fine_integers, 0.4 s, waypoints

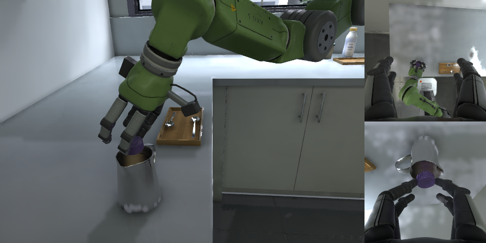R 611 143 1001, 48 -14 -87, 26 97 -1, 33, tips 18 -22 145, 18 27 149, -18 32 147, -18 -32 147. L 646 111 1385, 33 -5 -94, -1 -100 5, 126, tips 18 74 147, 18 -74 147, -18 -74 147, -18 74 147. Camera 457 552 1221, 11 -90 -42, -99 -10 -3
61084,14314,100129,3406,26016,-1036,3289,1842,-2200,14539,1842,2689,14928,-1842,3229,14654,-1842,-3229,14654,64606,11108,138510,30426,32,5241,12610,1842,7401,14657,1842,-7409,14653,-1842,-7409,14653,-1842,7409,14653

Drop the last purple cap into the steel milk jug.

61138,14453,99836,3370,26009,-923,1836,1842,-1221,14242,1842,1210,14555,-1842,3256,14659,-1842,-3257,14659,64597,11037,138520,30438,24,5240,12610,1842,7401,14657,1842,-7409,14652,-1842,-7409,14653,-1842,7409,14653
